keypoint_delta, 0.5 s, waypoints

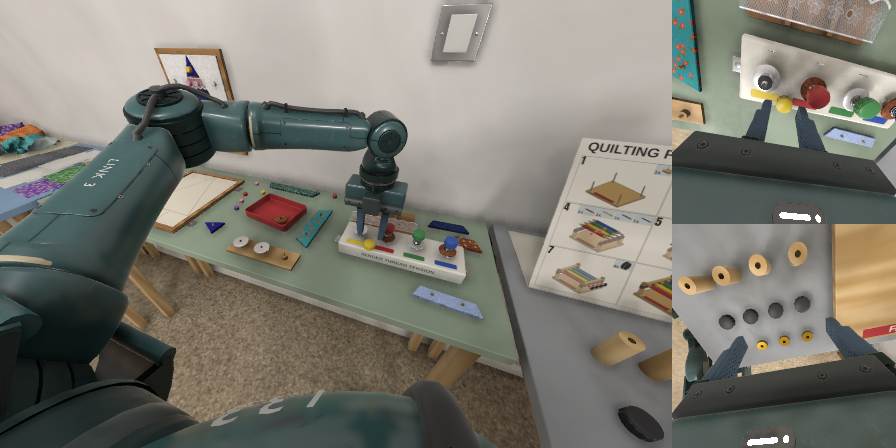R 544 264 14, 0 100 0, 94 0 -35, 110. L 77 327 371, 0 100 1, 94 0 -34, 34. Base. Head 21 40. Camera 405, 0 64 77, 100 0 0

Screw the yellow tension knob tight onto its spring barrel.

R500500500 L499531497500501498500501498 B500500500
